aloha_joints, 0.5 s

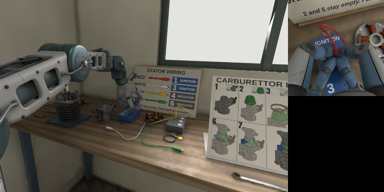R joints 76 -101 65 34 24 52 140, 730 29 67, 50 -4 -86, -64 -68 -34, 10, tips 0 -19 157, 18 0 156, 0 10 154, -10 0 154. Torso joints 531. Base. Camera 119 -434 316, 81 53 -25, 55 -83 4
[1.322, -1.763, 1.139, 0.586, 0.418, 0.903, 2.441, 0.06, 0.000, -0.019, 0.157, 0.018, 0.000, 0.156, 0.000, 0.010, 0.154, -0.010, 0.000, 0.154, 0.531, 0.000, 0.000, 0.000]

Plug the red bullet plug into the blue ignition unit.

[1.328, -1.767, 1.151, 0.588, 0.410, 0.890, 2.450, 0.00, 0.000, -0.009, 0.152, 0.006, 0.000, 0.150, 0.000, 0.003, 0.150, -0.004, 0.000, 0.150, 0.531, 0.000, 0.000, 0.000]
